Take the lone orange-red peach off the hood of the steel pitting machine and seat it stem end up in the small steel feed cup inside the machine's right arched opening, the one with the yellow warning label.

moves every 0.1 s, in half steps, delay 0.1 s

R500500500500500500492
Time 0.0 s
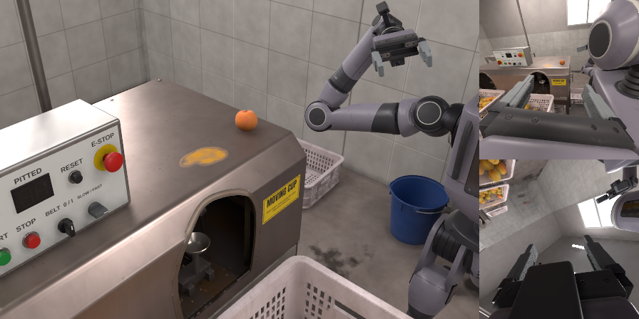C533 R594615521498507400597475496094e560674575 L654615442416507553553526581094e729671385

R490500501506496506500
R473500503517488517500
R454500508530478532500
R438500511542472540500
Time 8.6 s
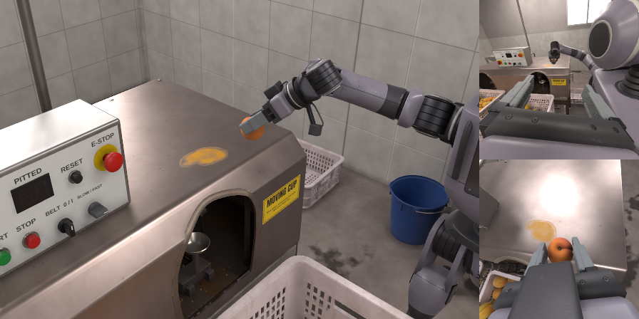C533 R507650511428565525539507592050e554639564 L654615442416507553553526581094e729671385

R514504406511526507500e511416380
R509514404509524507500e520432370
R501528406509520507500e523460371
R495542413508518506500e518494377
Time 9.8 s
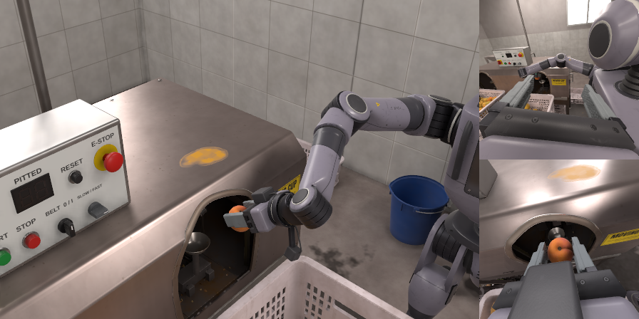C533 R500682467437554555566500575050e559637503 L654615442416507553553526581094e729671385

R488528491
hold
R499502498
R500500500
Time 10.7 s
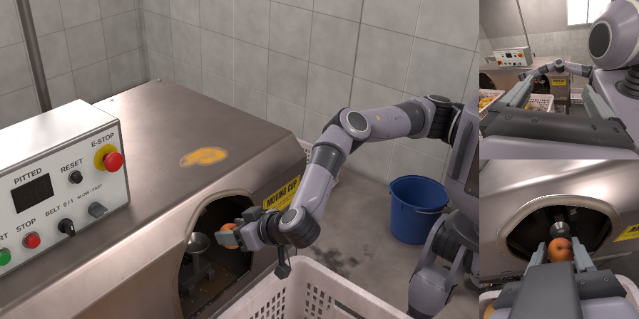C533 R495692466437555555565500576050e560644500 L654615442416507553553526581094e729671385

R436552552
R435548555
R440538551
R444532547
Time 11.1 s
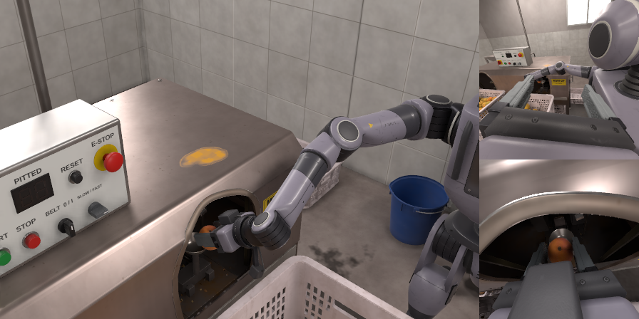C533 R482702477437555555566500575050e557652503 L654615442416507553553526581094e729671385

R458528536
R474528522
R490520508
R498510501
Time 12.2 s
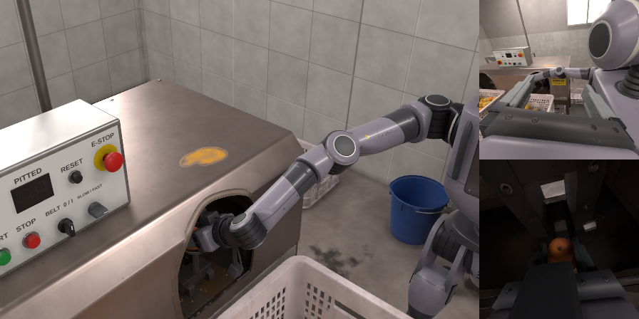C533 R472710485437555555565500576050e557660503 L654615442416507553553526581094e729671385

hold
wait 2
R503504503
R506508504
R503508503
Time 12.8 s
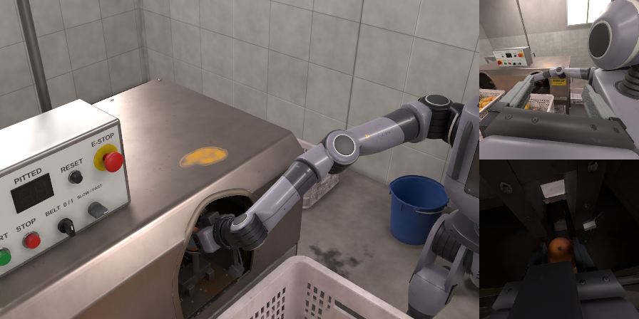C533 R473710485437555555565500576050e557660504 L654615442416507553553526581094e729671385

R501508502e499512503
R500510500
R500500500
hold
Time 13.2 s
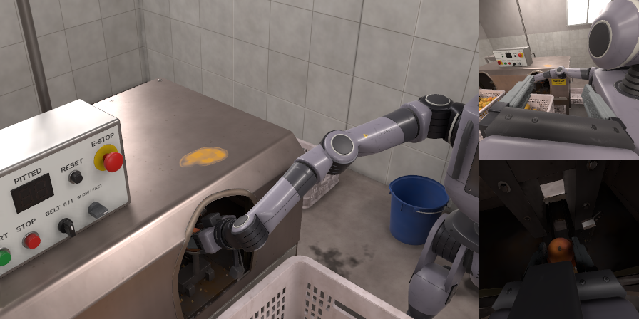C533 R473711485436554555565501576050e556661504 L654615442416507553553526581094e729671385

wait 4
R500500500500500500524
hold
hold
hold
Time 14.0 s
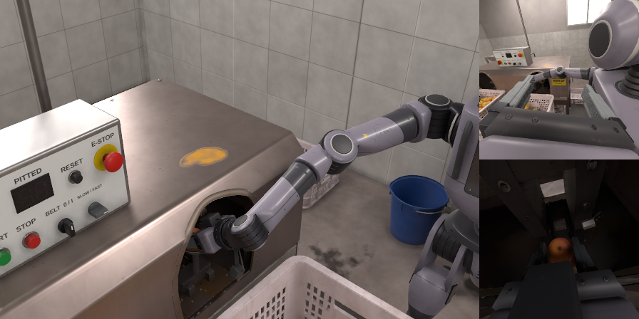C533 R473711485437555555565500576050e556661505 L654615442416507553553526581094e729671385

hold
hold
R502498499
R513488489
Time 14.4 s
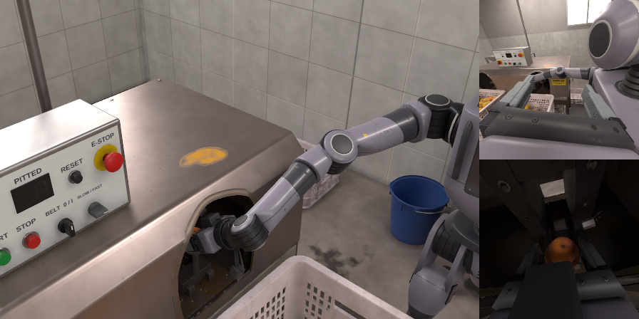C533 R473711485437555555565500576074e556661505 L654615442416507553553526581094e729671385

R526474478
R539464467
R547456460
R555452451
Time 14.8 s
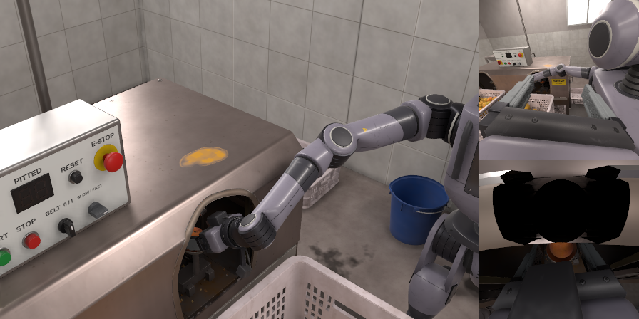C533 R478707481436555554565500576074e556656506 L654615442416507553553526581094e729671385

R560450447
R565448443
R567448444
R562452446
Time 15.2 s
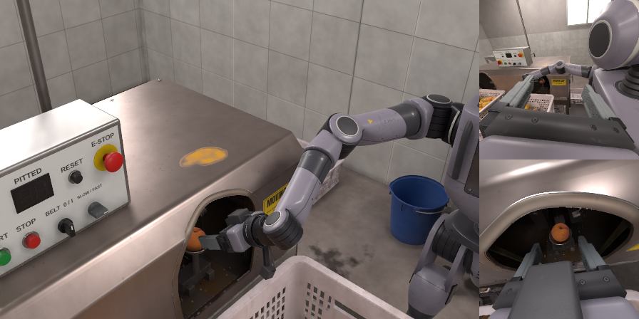C533 R491696470436555554565500576074e557648503 L654615442416507553553526581094e729671385

R557456450
R544466461
R531476474
R515488488
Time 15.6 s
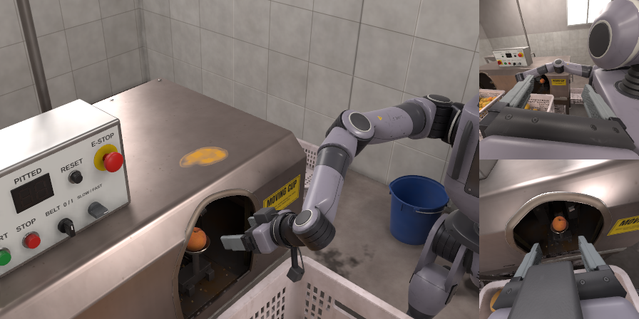C533 R503686459436555554565500576074e562644497 L654615442416507553553526581094e729671385

hold
hold
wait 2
R500502500
hold
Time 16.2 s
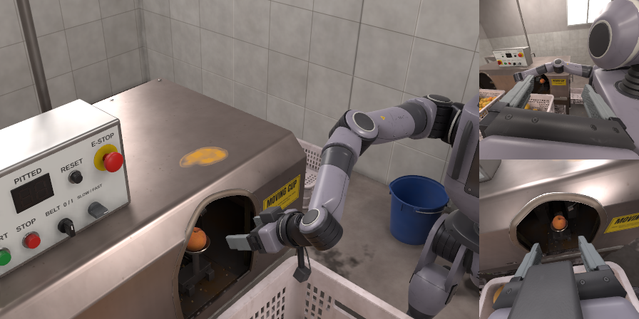C533 R505685458436555555565500576074e563643495 L654615442416507553553526581094e729671385

R498502501
hold
hold
hold
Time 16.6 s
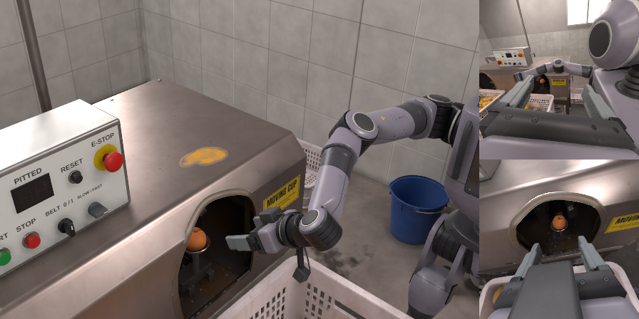C533 R504685458436555555565500576074e563643495 L654615442416507553553526581094e729671385

hold
hold
hold
hold
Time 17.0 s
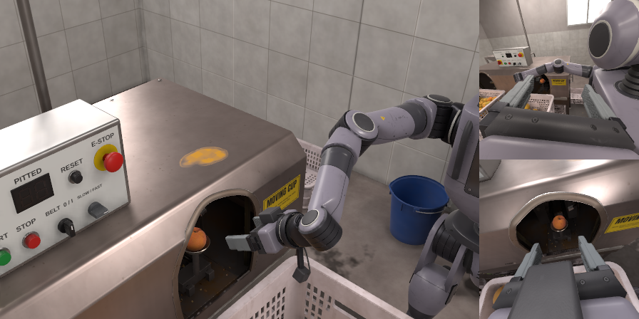C533 R504685458436555555565500576074e563643495 L654615442416507553553526581094e729671385

done
